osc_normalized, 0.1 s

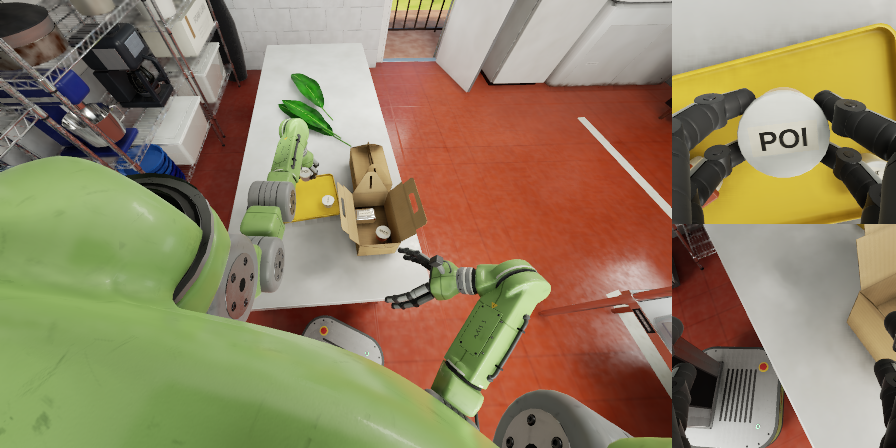R 321 -53 229, -10 76 -64, 99 7 -7, 126, tips 18 -74 147, 18 74 147, -18 74 147, -18 -74 147. L 630 429 101, 18 7 -98, 36 -93 0, 36, tips 19 26 146, 18 -26 146, -18 -27 146, -18 27 146. Base. Camera 92 30 831, 44 21 -87, 43 -90 0

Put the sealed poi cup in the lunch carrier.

[0.000, 0.000, 0.000, 0.000, 0.000, 0.000, -1.00, 0.000, 0.000, 0.000, 0.000, 0.000, 0.000, 0.000, 0.000, 0.000, 0.000, 0.000, 0.000, 0.060, -0.087, 0.095, 0.017, -0.034, -0.072, 0.66, 0.000, 0.000, 0.000, 0.000, 0.000, 0.000, 0.000, 0.000, 0.000, 0.000, 0.000, 0.000, 0.000, 0.000, 0.000]
